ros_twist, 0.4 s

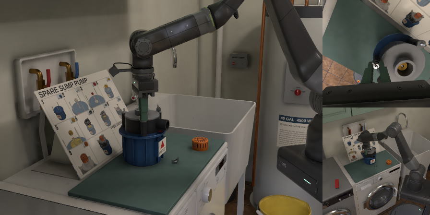R 621 -158 184, 0 0 -100, 1 -100 0, 14. Camera 855 976 530, -24 -93 -27, -97 25 -1

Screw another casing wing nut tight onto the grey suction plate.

twist: {linear: {x: 0.000, y: 0.000, z: 0.000}, angular: {x: 0.00, y: 0.00, z: -1.80}}
gripper: {position: 0.000}
